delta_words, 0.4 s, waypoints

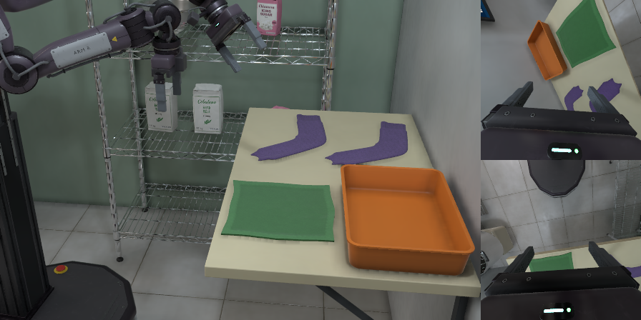R -179 501 1333, 0 100 0, 21 0 98, 110. L 20 404 1372, 58 74 -35, -51 66 55, 110. Base. Camera 1531, 0 45 89, 100 0 0

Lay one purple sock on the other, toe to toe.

R right 0 tipaway 0 L left 37 down 71 near 6 tipaway 5 cw 9 tipleft 14
